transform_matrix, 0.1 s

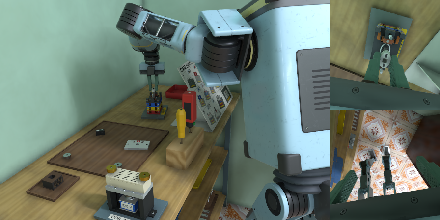R 330 -157 301, 0 0 -100, 0 -100 0, 110. L 562 380 131, 1 0 -100, -31 -95 -1, 18. Base. Camera -723 545 572, 91 -15 -39, -18 -98 -4
right matrix: 1.000 0.000 0.004 0.330 0.000 -1.000 0.000 -0.157 0.004 0.000 -1.000 0.301; gripper: 0.110
left matrix: 0.950 -0.311 0.007 0.562 -0.311 -0.950 0.005 0.380 0.005 -0.006 -1.000 0.131; gripper: 0.018
base: 0.000 0.000 0.000

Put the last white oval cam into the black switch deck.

left matrix: 0.950 -0.311 0.007 0.562 -0.311 -0.950 0.005 0.379 0.005 -0.007 -1.000 0.126; gripper: 0.015
